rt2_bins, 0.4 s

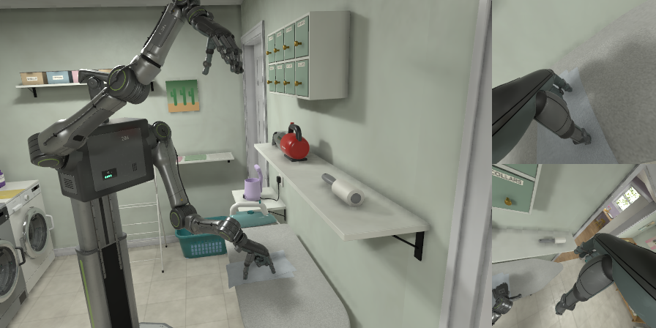R 708 42 1734, 0 0 -100, 100 0 0, 114, tips 18 -13 147, 25 124 148, 5 125 149, -15 125 145, -33 123 122. L 686 230 896, -1 0 -100, -63 -77 0, 73, tips 18 4 149, 18 -122 148, 7 -52 88, -12 -48 78, -26 -47 71. Camera 1395 -790 1710, -57 78 -26, 81 58 -5

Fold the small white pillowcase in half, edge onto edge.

0 128 128 128 128 128 128 0 128 128 128 128 128 128 128 128 128 128 128 128 128 128 128 128 120 128 129 128 119 87 128 128 128 128 128 128 128 128 128 128 128 128 128 128 128
